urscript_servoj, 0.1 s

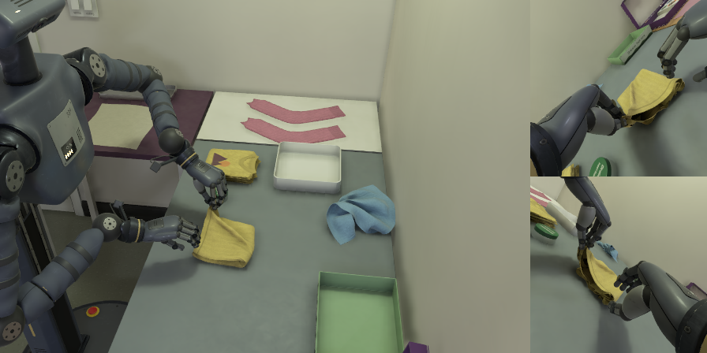R joints -3 25 -60 124 -42 -52 56, 374 11 59, 49 19 -85, 79 32 52, 30, tips 15 25 124, 21 69 125, 4 70 125, -13 70 122, -28 72 109. L joints 22 61 -62 131 3 -48 59, 421 156 73, 24 -11 -97, -88 41 -26, 0, tips 15 -38 125, 20 -50 125, 5 -48 126, -13 -47 122, -28 -48 110. Torso joints 739. Base. Camera 688 -962 1042, -8 79 -60, 99 11 1
servoj([-0.0529, 0.4369, -1.0392, 2.1657, -0.7404, -0.9142, 0.9834]) # right
rq_move(176) # right
set_thumb([0.015, 0.025, 0.124]) # right
set_index([0.021, 0.069, 0.125]) # right
set_middle([0.004, 0.070, 0.125]) # right
set_ring([-0.013, 0.070, 0.122]) # right
set_little([-0.028, 0.072, 0.109]) # right
servoj([0.3917, 1.0626, -1.0825, 2.2927, 0.0598, -0.8422, 1.0233]) # left
rq_move(255) # left
set_thumb([0.015, -0.038, 0.125]) # left
set_index([0.020, -0.050, 0.125]) # left
set_middle([0.005, -0.048, 0.126]) # left
set_ring([-0.013, -0.047, 0.122]) # left
set_little([-0.028, -0.048, 0.110]) # left
set_torso([0.739])
set_base([0.000, 0.000, 0.0000])

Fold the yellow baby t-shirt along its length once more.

servoj([-0.0092, 0.4258, -1.0378, 2.1769, -0.6234, -0.9764, 0.9154]) # right
rq_move(177) # right
set_index([0.021, 0.068, 0.125]) # right
set_middle([0.004, 0.069, 0.125]) # right
servoj([0.3922, 1.0626, -1.0826, 2.2916, 0.0608, -0.8411, 1.0228]) # left
set_thumb([0.017, -0.061, 0.116]) # left
set_index([0.019, -0.036, 0.119]) # left
set_middle([0.005, -0.042, 0.122]) # left
